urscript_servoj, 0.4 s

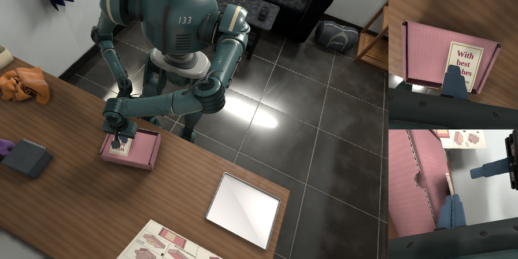R joints -13 34 -42 116 -74 -24 5, 393 -88 104, 90 41 -12, 13 0 99, 0. L joints 94 3 -112 80 -82 69 -97, 457 -39 152, 1 -1 -100, 16 -99 1, 0. Torso joints 433. Base. Camera 770 269 974, -49 -7 -87, -33 94 11
servoj([-0.2224, 0.5940, -0.7386, 2.0205, -1.2894, -0.4242, 0.0842]) # right
rq_move(255) # right
servoj([1.6457, 0.0555, -1.9584, 1.3950, -1.4303, 1.1999, -1.6846]) # left
rq_move(255) # left
set_torso([0.433])
set_base([0.000, 0.000, 0.0000])

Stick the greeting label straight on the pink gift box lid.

servoj([-0.2072, 0.5809, -0.7491, 2.0150, -1.2639, -0.4299, 0.0554]) # right
set_base([0.000, 0.000, -0.0002])
